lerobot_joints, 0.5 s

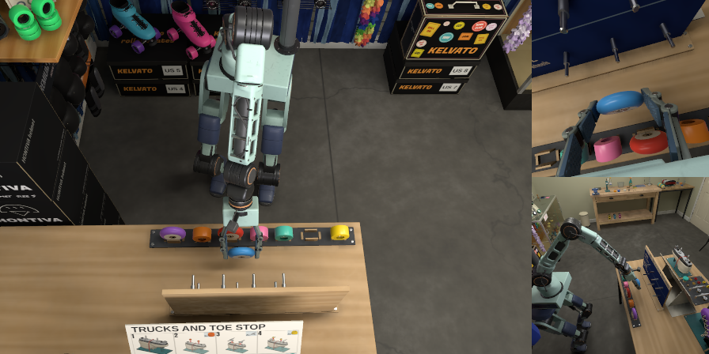R joints -18 38 -10 105 31 11 -29, 634 115 108, 45 9 -89, 20 -98 0, 78. Torso joints 358. Base. Camera 1047 203 1400, -46 -4 -89, -17 99 4
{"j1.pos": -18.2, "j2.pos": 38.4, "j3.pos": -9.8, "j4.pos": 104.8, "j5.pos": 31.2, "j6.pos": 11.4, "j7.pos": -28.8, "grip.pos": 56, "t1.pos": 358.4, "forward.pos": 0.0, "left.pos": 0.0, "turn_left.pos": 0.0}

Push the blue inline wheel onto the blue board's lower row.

{"j1.pos": -6.1, "j2.pos": 46.9, "j3.pos": -10.4, "j4.pos": 88.8, "j5.pos": 31.5, "j6.pos": 23.3, "j7.pos": -37.8, "grip.pos": 48, "t1.pos": 357.6, "forward.pos": 0.0, "left.pos": -0.1, "turn_left.pos": 0.0}
